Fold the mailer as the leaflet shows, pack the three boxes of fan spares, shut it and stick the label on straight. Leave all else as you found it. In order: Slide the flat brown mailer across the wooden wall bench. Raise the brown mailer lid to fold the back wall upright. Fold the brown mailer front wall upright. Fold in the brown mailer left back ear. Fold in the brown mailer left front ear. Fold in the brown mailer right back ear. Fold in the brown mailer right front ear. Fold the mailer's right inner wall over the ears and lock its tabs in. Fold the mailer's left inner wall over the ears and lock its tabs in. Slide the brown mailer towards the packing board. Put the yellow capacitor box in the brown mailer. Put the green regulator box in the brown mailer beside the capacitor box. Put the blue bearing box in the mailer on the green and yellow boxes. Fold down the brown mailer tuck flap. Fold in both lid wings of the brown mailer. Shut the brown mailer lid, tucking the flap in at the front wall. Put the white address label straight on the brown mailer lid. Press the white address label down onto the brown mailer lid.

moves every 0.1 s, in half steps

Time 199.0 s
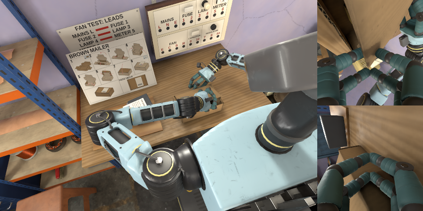C556 R519686399426553459547585525000t518495628i519504629m481505629r481495628e606637364 L535668366558560556478445581015t518516626i519485627m481493624r481507624e432623313

Rt500506496i500487491m500488492r500512492 L501506498
Rt500499500i500497498m500497498r500503498
Rt500496501i500503500m500503500r500496500
Rt500496501i500503501r500496501
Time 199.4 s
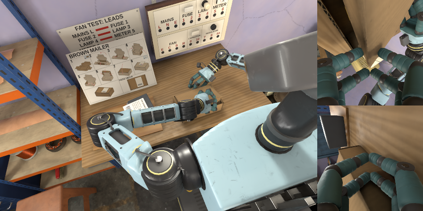C556 R519686399426553459547585525000t518492629i519505629m481507629r481494628e606637364 L536669366557558557478444580020t518519626i519483627m481492624r481508623e432625313

Rr500497501 Li500502499
Rt500507497i500489494m500490494r500509495
Rt500520489i500472481m500472481r500526482
Rt500529480i500462465m500463466r500536466 L499500502498500499500
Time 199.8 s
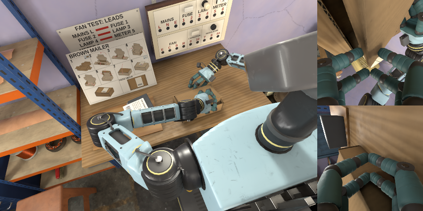C556 R519686399426553459547585525000t518492628i519503627m481505627r481495627e606637364 L536669366557558557478444580020t518519626i519483626m481492624r481508623e432625313

Rt500523484i500468472m500469473r500531473 L500502500490500496500
Rt500517490i500475481m500476482r500524482 L500502500482500495500i500503500
Rt500511494i500483488m500484489r500516489 L500504500475500494500
Rt500505498i500492495m500493496r500508496 L501504498469500492500t500505502i500497501m500490503r500510503
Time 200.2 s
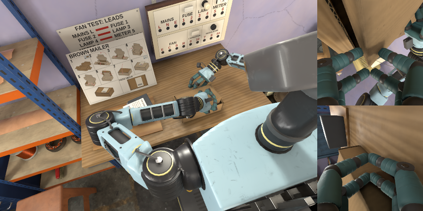C556 R519686399426553459547585525000t518493627i519503627m481505627r481495627e606637364 L536669365559562552476452584021t518520626i519482627m481492624r481508623e432623313

Rt500498501i500501500m500502501r500498501 L500506496463500491500t500510504i500492503m500485506r500515506e502460515
Rt500495502i500505502m500506502r500494502 L500506496459500490500t500513504i500489503m500483506r500517506
Rr500495502 L502506497455500488500t500512504i500490504m500487505r500513505
Rt500499501i500502501m500501501r500498501 L502504497455500488500t500510503i500492502m500490503r500510503
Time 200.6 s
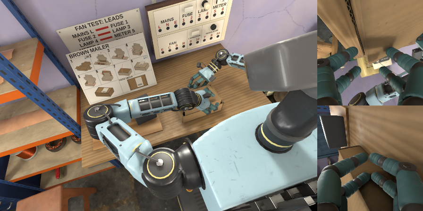C556 R519686399426553459547585525001t518489629i519506628m481509628r481492628e607637364 L536670364563568537474474593043t518532631i519473630m481476629r481524629e432617316

Rt500514493i500481488m500480489r500518489 L502504497462500490500t500507502i500496501m500493502r500507502
Rt500526484i500466473m500465473r500534474 L501506498468500491500
Rt500526481i500465468m500464468r500535469 L501510498472500492500m500497500
Rt500519488i500473479m500472479r500528479 L501510498475500491500t501499499r500502500
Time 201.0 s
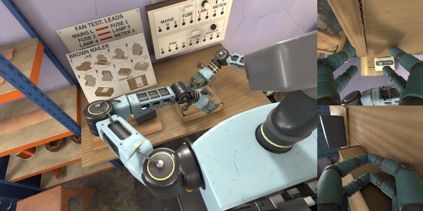C556 R519686399426553459547585525000t518493627i519502626m481505626r481495626e607637364 L536672364568571521473497596053t518539633i519469631m481470631r481530631e433614318

Rt500513493i500481487m500480487r500520487 L501508498480500494500t501498499
Rt500507497i500489493m500488493r500512493 L501508498484500495500t501496499
Rt500501500i500498499m500497499r500503499 L501508498486500496500t501495499
Rt500495503i500506503m500506503r500494503 L499508497489500498500t501494499
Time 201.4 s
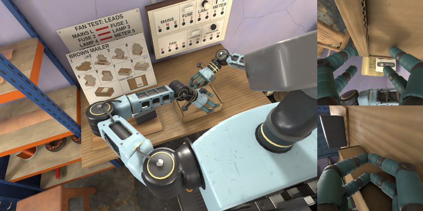C556 R519686399426553459547585525000t518492628i519504626m481506627r481495626e607637364 L536673364570570515473507596052t519537631i519469631m481469631r481531631e434616318

Rt500495502i500506503 Lt500494499
Ri500505502 L500506496496500500500
Rt500507496i500490495m500489494r500510495 Lt501495500
Rt500521488i500472480m500471480r500528481 Lt501495500
